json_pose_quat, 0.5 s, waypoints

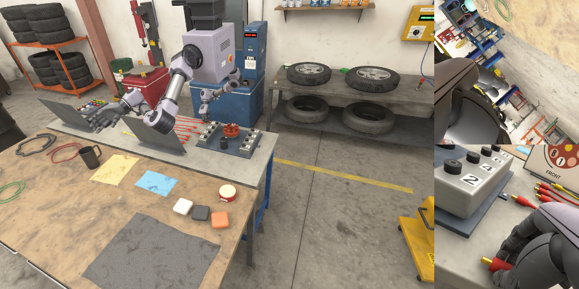R 215 -232 17, -24 6 -97, 2 100 6, 11, tips 14 33 124, 22 59 126, 5 60 125, -12 41 58, -27 38 54. L 318 585 445, -25 95 -18, -93 -19 30, 96, tips 15 12 123, 26 -105 124, 5 -106 125, -16 -106 122, -40 -102 103. Base. Camera -618 1169 1019, 38 -69 -61, -90 -43 -8
{"right": {"position": [0.215, -0.232, 0.017], "rotation": [0.123, -0.004, -0.992, -0.030], "gripper": 0.011, "thumb": [0.014, 0.033, 0.124], "index": [0.022, 0.059, 0.126], "middle": [0.005, 0.060, 0.125], "ring": [-0.012, 0.041, 0.058], "little": [-0.027, 0.038, 0.054]}, "left": {"position": [0.318, 0.585, 0.445], "rotation": [0.307, -0.527, 0.558, 0.563], "gripper": 0.096, "thumb": [0.015, 0.012, 0.123], "index": [0.026, -0.105, 0.124], "middle": [0.005, -0.106, 0.125], "ring": [-0.016, -0.106, 0.122], "little": [-0.040, -0.102, 0.103]}, "base": [0.000, 0.000, 0.000]}

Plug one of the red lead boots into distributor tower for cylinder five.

{"right": {"position": [0.201, -0.232, 0.067], "rotation": [0.084, 0.040, -0.994, -0.061], "gripper": 0.000, "thumb": [0.018, 0.060, 0.114], "index": [0.021, 0.043, 0.119], "middle": [0.005, 0.049, 0.119], "ring": [-0.012, 0.042, 0.056], "little": [-0.027, 0.040, 0.051]}, "left": {"position": [0.318, 0.585, 0.446]}}
